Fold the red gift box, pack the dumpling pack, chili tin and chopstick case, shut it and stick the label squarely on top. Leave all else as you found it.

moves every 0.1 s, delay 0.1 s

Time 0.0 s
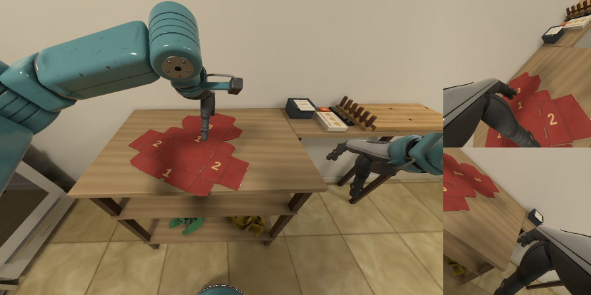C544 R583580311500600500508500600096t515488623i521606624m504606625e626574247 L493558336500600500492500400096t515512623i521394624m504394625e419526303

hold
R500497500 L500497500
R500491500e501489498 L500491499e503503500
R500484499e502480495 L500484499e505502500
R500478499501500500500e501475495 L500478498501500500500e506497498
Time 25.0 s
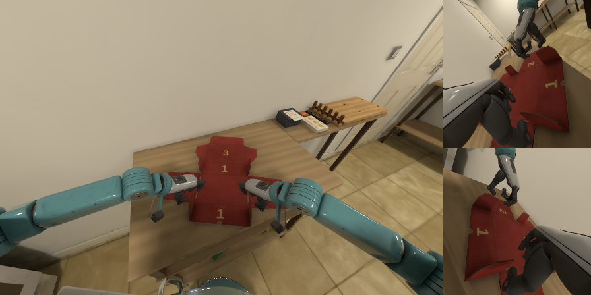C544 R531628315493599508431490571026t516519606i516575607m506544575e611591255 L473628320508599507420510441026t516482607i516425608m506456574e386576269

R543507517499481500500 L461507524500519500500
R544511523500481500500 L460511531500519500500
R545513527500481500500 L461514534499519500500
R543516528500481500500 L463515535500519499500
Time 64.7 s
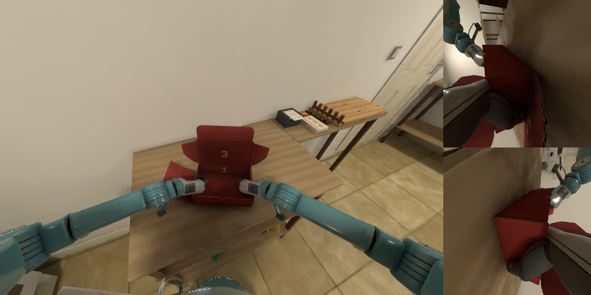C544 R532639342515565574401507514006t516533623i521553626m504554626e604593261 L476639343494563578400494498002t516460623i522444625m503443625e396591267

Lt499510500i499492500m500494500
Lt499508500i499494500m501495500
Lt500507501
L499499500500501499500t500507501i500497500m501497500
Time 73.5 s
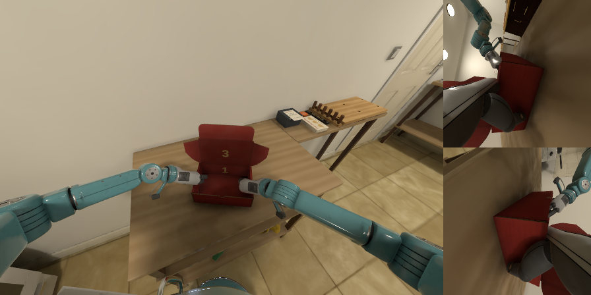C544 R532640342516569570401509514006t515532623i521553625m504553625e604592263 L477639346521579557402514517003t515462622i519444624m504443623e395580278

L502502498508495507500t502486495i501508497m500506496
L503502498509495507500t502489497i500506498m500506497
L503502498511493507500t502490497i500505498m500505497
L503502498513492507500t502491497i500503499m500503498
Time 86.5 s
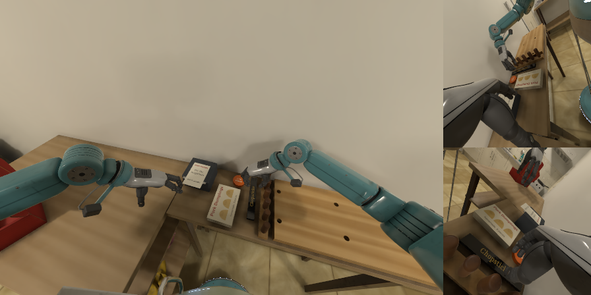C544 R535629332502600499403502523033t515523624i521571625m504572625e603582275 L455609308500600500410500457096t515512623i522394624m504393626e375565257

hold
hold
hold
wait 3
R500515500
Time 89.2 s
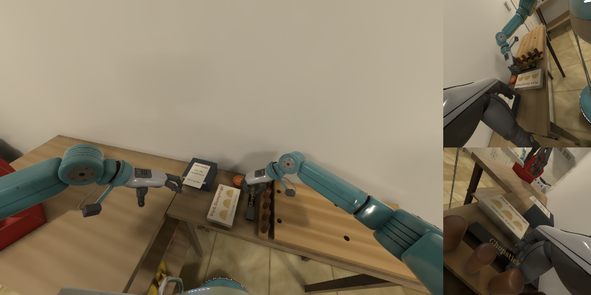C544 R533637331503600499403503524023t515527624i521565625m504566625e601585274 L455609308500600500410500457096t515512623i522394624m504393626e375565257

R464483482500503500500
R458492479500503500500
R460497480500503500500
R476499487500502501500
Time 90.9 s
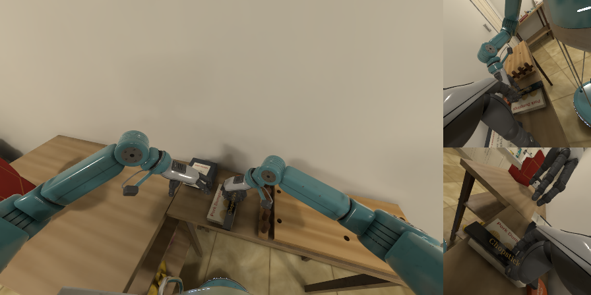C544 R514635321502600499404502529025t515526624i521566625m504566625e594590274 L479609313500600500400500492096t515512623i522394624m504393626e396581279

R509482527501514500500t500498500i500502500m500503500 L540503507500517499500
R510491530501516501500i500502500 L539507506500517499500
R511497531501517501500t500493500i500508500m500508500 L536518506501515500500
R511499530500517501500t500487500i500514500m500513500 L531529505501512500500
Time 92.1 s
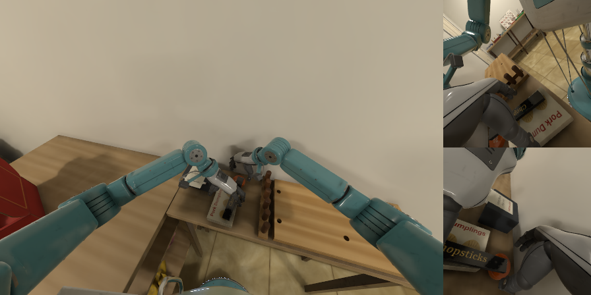C544 R523629346500600500429500570071t515504624i522590625m504590625e591586279 L505628317500600500404500530096t515512623i522394624m504393626e424589290

L500500500
hold
L500500499
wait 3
R520507493
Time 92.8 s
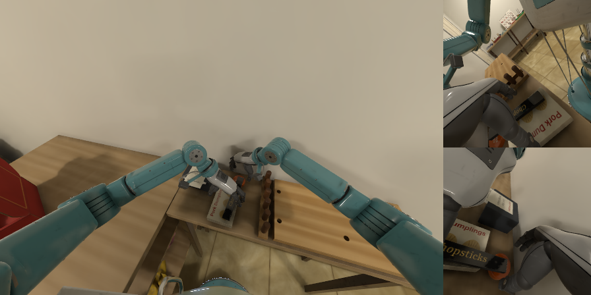C544 R523629346500600500428500570071t515504624i522590625m504590625e591586279 L505628317500600500404500529096t515512623i522394624m504393626e424589290

R536514486
R528516486
R509514491
R497509492
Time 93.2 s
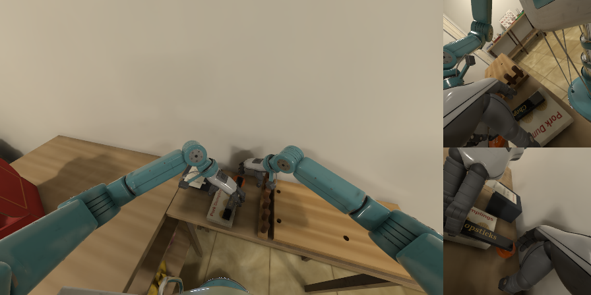C544 R532634342500600500428500570071t515504624i522590625m504590625e598587273 L505628317500600500404500529096t515512623i522394624m504393626e423589290

R494504490
R494501489
R494500489
R493500489
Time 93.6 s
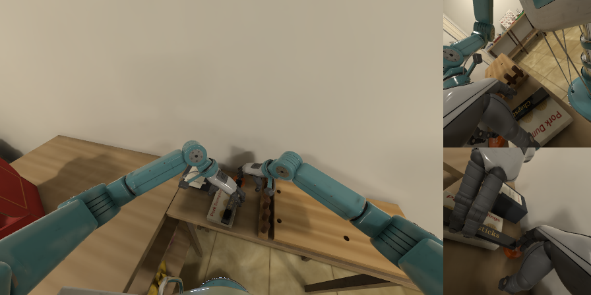C544 R530636337500600500429500570071t515504624i521590625m504590625e599589271 L505628317500600500404500529096t515512623i522394624m504393626e424589290

R494499491
R495492503
R495485516
R487484527
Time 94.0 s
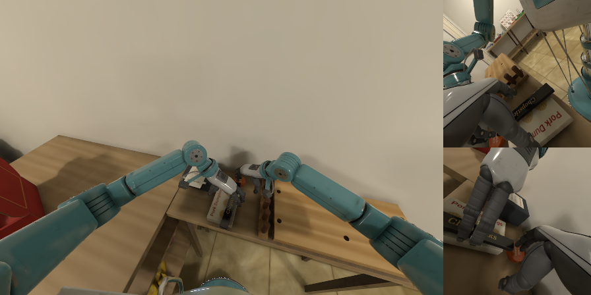C544 R528633337500600500428500570071t515504624i521590625m504590625e599590271 L505628317500600500404500529096t515512623i522394624m504393626e424589290

R481487531
R486492521
hold
R500499500
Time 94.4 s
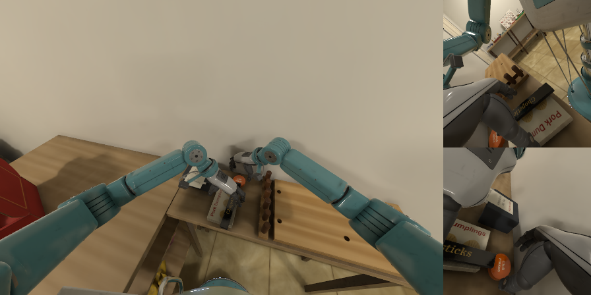C544 R523629346500600499428501570071t515504624i521590625m504590625e591586279 L505628317500600500404500529096t515512623i522394624m504393626e424589290

hold
R500502500 L500502500
R500515499 L500514500
R500526497 L500525500
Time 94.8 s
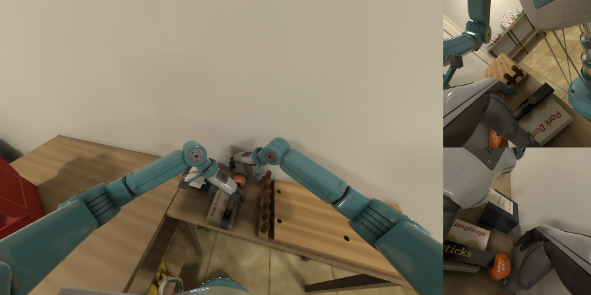C544 R523630346500600500428500570071t515504624i521590625m504590625e591586279 L505629317500600500404500529096t515512623i522394624m504393626e424589290

R499525497 L500524500
R499517499 L500517500
R500514500 L500514500
R500512500 L500513500
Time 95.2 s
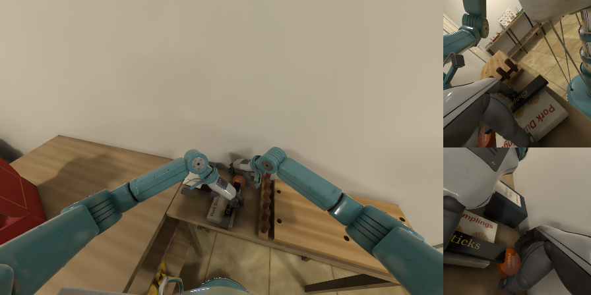C544 R522639345500600500428500570071t515504624i521590625m504590625e589590277 L505638317500600500404500529096t515512623i522394624m504393626e425592287

R500508500
hold
L499501500
Li499500500
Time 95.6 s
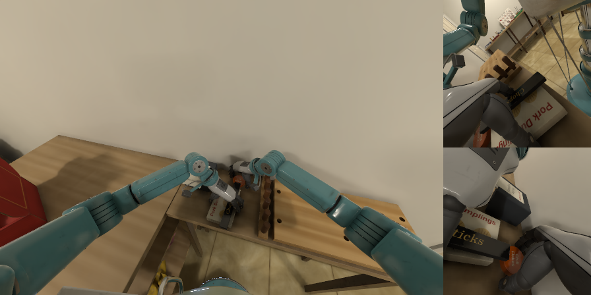C544 R522642345500600500428500570071t515504624i521590625m504590625e588591276 L505641317500600500404500529096t515512623i522394624m504393626e425593287

L500500500
hold
Rt500507500i500494500m500495500 Lt500490501m500505499
Li500501500
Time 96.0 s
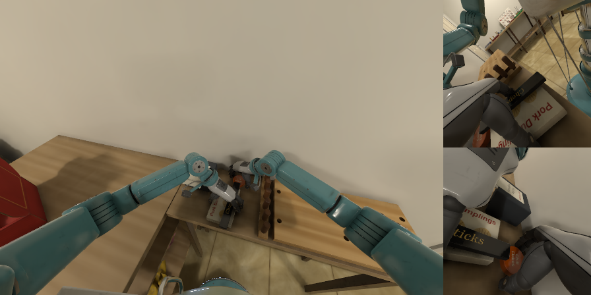C544 R522642345500600500428500570071t515504624i521590625m504590625e588591276 L505641317500600500404500529096t515512623i521393624m504393626e425593287

Ri500494500m500495500 Lt500496501m500505500
Rt500505500i500494500m500495500 Lm500506501
Rt500505500i500495500m500495500 Lt500492501i500507502m500503500
Ri500495500m500495500 Lt500482502i500512504m500504501
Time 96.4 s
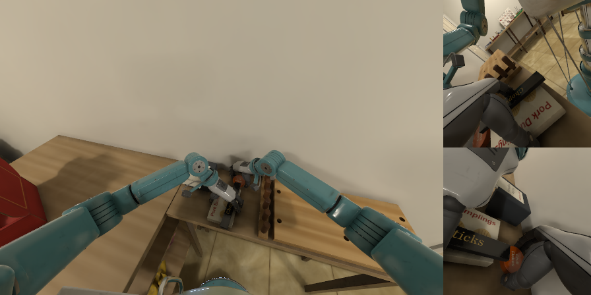C544 R522642345500600500428500570056t515511624i521582625m504583625e588591276 L505641317500600500404500529096t515508624i521394624m504399625e425593287

Rt500504500i500495500m500495500 Lt501475502i500515504m500506501
Rt500499500i499500500m500495500 Lt500475501i500516503m500508500
Ri500501500m500495500 Li500517504
Rt500504500i500498500m501500500
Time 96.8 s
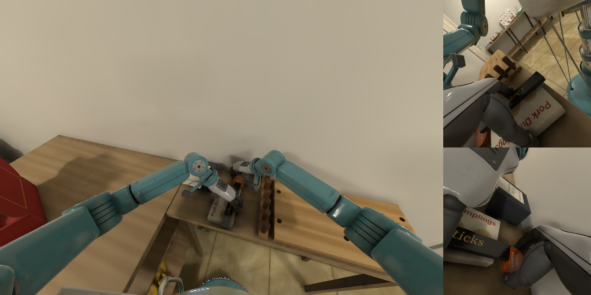C544 R522642345500600500428500570052t515512624i521580625m504578625e588591276 L505641317500600500404500529090t515504624i521397625m504400625e425593287

Rt501513499i500492499m500499499
Rt501521498i499487499m500496499
Rt501521497i499487498m500494499 L500498498
Ri499486498m500492499 L499494495
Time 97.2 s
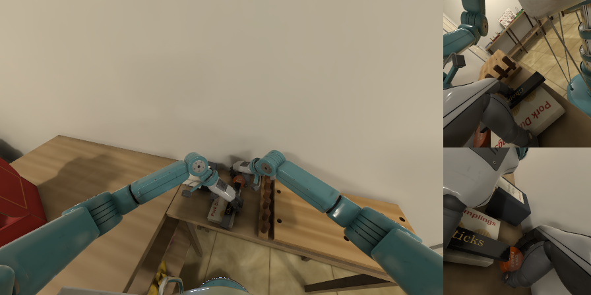C544 R522642345500600500428500570049t515515624i521579625m504578625e588591276 L505641317500600500404500529091t515504624i521396625m504400625e425593287

R500489500t501520497i500485498 L498481495
R500469500e508488507 L499461497500500500500
R501454500i500486498 L500448500500498500500
R502451499500499500500 L501446500500494500500t502477501i499515503
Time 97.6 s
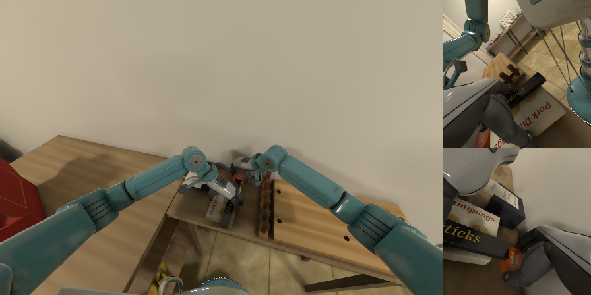C544 R522633345500600500428500570048t515514625i522578625m503577625e590589277 L505630315500600500404500529090t515503624i522397625m504399625e423591288

R509454494500496500500 L502456499500489500500
R519460487500492500500 L502470499500485500500
R529471481500488500500 L502481498499482500500
R536484477499485500500 L502487498500481500500
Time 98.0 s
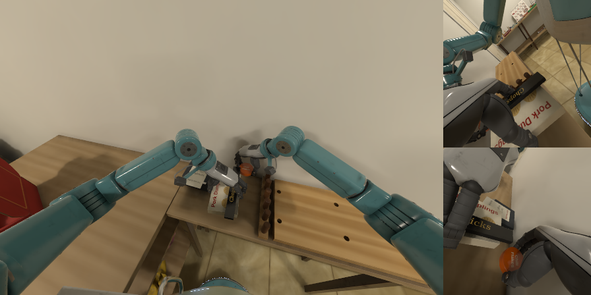C544 R528615342500600501423500564048t515514625i522578625m504577625e597582279 L505613315500600500401500511090t515504624i521398625m504400625e421586291

R540494474499483500500 L503490498500481500500
R541499473500482500500 L503492499500481500500
R541501473500483500500 L502494499500481500500
R541501473499483500500 L502495498500481499500
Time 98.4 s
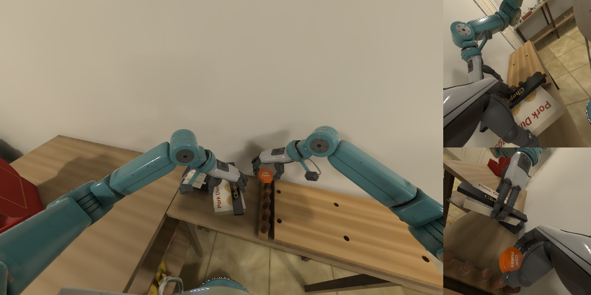C544 R545612331500600501410500543048t515514625i522578625m504577625e611577270 L506609314500600500402500483090t515503624i521398625m504400625e420587290

R541501473499483500500 L503495498500481499500
R542501473499482500500 L503496498500481500500
R533500479500486500500 L502496498500481500500
R516500490 L502496498500481500500
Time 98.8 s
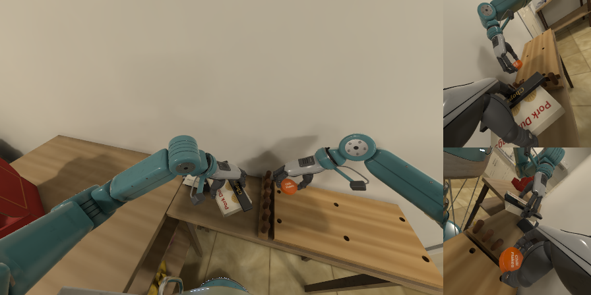C544 R562612319500600501402500519048t515514625i522578625m504577625e623573259 L507608314500600500411500455090t515503624i521398625m504400625e421589289

L502497498500481500500
R499501500 L502498498500481500500
R500501500499500500500 L502498498500481500500
L503498498500481500500
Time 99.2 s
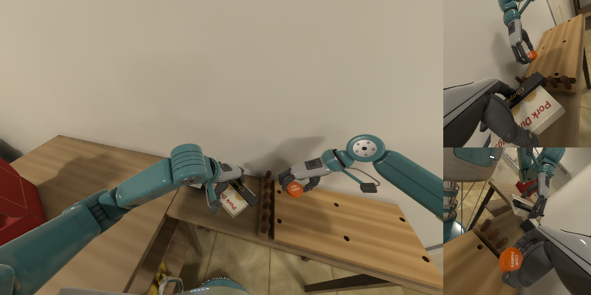C544 R564612318500600501401500516048t515514625i522578625m503577625e625571256 L508607313501600500427500432090t515503624i521398625m504400625e425592287

L503498498500481501500
L502499499500481501500
L502499498500482500500
L502498498500482500500e516502502
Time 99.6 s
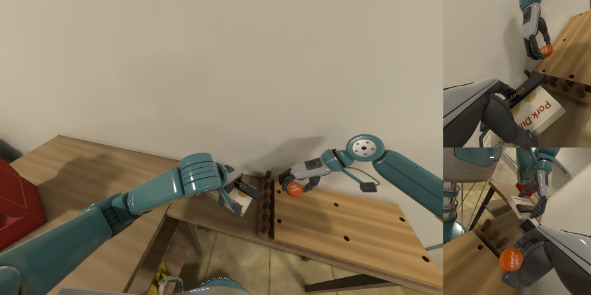C544 R565612318500600500401500516048t515514625i522578625m503577625e625571257 L509606312500600500449500414090t515503624i521398625m504400625e433594287

L502498498500481500500e514494508
L503498499500481500500e512488513
L503499498500481500500e511482517
L503499498500482500500i498513503m500508501e506463531
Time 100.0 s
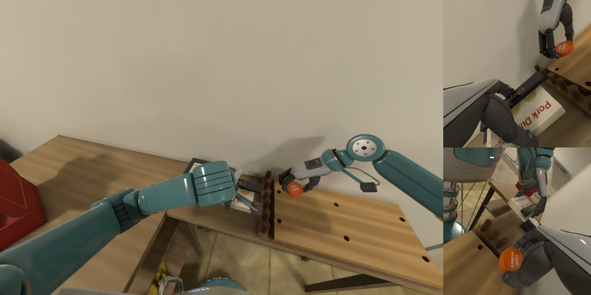C544 R565612318500600500401500516048t515514625i522578625m503577625e625571257 L510606311500600500479500402090t515503624i521398625m504400625e440591292

L502499499500486500500e502458532
L499499501500492501500
hold
hold
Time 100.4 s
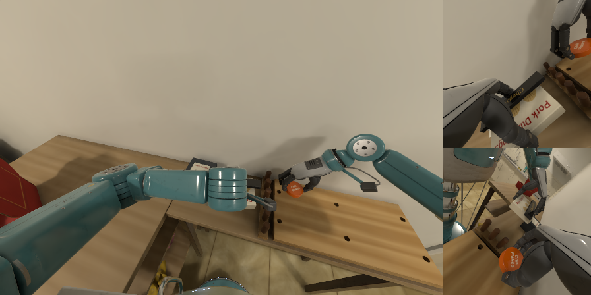C544 R565612318500600500401500516048t515514625i522578625m503577625e625571256 L511606311499600500493500400090t516503624i520397625m504400626e440580299

hold
B497502499
B490507497
B480514495
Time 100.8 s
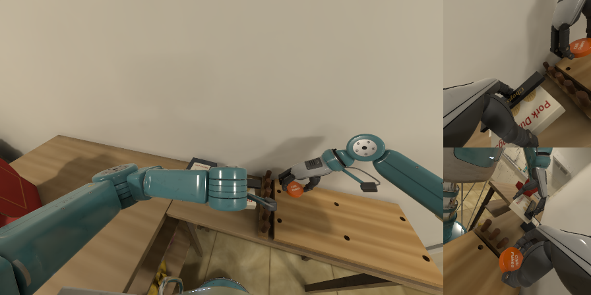C544 R564612318500600500401500516048t515514625i522578625m503577625e624571257 L511606311499600500492500400090t516503624i520396625m504399626e441580299

B469522492
B461528490
B455532488
B451534487
